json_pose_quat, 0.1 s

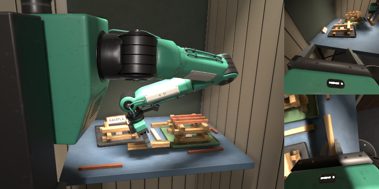R 360 -267 64, 14 -37 -92, -96 -26 -5, 21. L 446 243 113, 57 -79 -24, -81 -49 -30, 110. Base. Camera -540 -313 510, 96 8 -25, 8 -100 0
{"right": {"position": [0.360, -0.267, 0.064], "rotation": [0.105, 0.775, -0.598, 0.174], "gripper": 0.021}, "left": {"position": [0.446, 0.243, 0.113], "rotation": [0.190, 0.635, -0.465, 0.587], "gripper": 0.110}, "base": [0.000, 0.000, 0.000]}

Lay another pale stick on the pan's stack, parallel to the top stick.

{"right": {"position": [0.362, -0.264, 0.065], "gripper": 0.000}}
